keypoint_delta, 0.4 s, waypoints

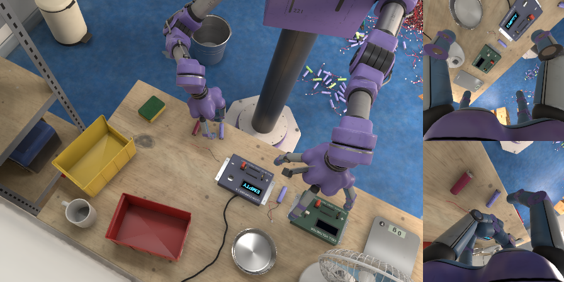R 78 1180 596, 36 93 -12, 90 -38 -23, 0, tips 0 18 152, 52 0 179, 0 -24 111, -52 0 179. L 325 936 290, 0 100 0, -82 0 57, 195, tips 0 110 179, 110 0 179, 0 -110 179, -110 0 179. Camera 1261, 5 91 40, 100 -5 0

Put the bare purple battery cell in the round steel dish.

R495498493503500509504500516t500505496i500500500m500498503r500500500 L500500500
